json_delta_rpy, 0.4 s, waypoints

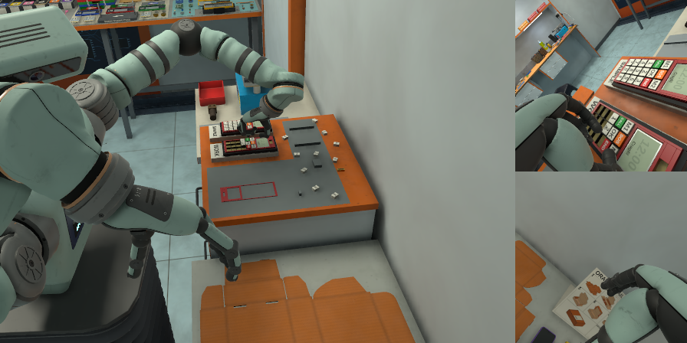R 364 -375 1307, 0 0 -100, 100 0 0, 81, tips 13 -10 103, 18 89 104, 3 90 105. L 438 385 972, 1 8 -100, 98 -22 0, 13, tips 14 -21 90, 14 -58 92, 5 -36 62. Base. Camera 448 -695 1666, 0 80 -60, 100 -2 -4

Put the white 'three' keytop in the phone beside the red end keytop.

{"right": {"position": {"x": 0.4, "y": -0.4, "z": -0.2}, "rotation": {"roll": 0.1, "pitch": 0.0, "yaw": 0.0}}, "left": {"position": {"x": 57.6, "y": -7.4, "z": 0.7}, "rotation": {"roll": -0.2, "pitch": -0.1, "yaw": -35.2}, "thumb": {"thumb_x": 0.0, "thumb_y": -0.1, "thumb_z": 0.0}, "index": {"index_x": 0.0, "index_y": -0.3, "index_z": 0.0}, "middle": {"middle_x": 0.0, "middle_y": -0.1, "middle_z": 0.2}}, "base": {"forward": 0.0, "left": -0.2, "turn_left": 0.0}}
